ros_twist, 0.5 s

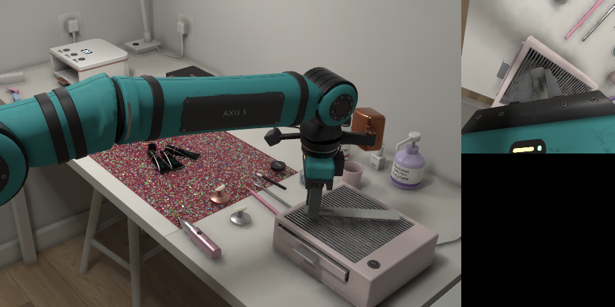R 956 -188 103, 0 1 -100, 70 71 1, 28. Camera 256 -743 722, 57 65 -50, 76 -65 2

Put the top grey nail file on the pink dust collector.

twist: {linear: {x: -0.001, y: 0.002, z: -0.004}, angular: {x: 0.00, y: 0.00, z: 0.00}}
gripper: {position: 0.023}
